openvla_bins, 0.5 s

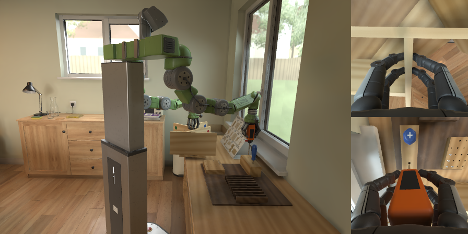R 503 126 1363, -2 98 20, -100 -1 -3, 35, tips 18 -25 145, 18 26 146, -18 26 146, -18 -25 146. L 145 99 1677, -2 98 21, -73 13 -67, 8, tips 19 10 145, 18 -14 146, -18 -14 146, -18 10 146. Base. Camera 1362, 1 -98 -20

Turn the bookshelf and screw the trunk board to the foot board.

128 128 128 128 128 128 40 128 128 128 128 128 128 128 128 128 128 128 128 122 128 127 127 195 142 0 128 128 128 128 128 128 128 128 128 128 128 128 128 128 128
